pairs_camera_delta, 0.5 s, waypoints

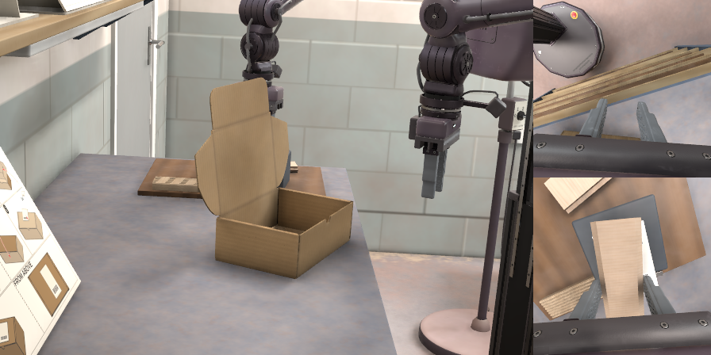R -28 -88 1947, -6 96 26, 93 15 -34, 55. L 273 16 1423, -5 96 26, -43 22 -88, 40. Base. Camera 1412, 5 -96 -26

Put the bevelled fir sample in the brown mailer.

R: position x=+162 y=+37 z=-105 rotation rx=-0.2 ry=+3.2 rz=+0.6 grip=-6 | L: position x=+0 y=+0 z=+0 | base forward=+0 left=+0 turn_left=+0.0
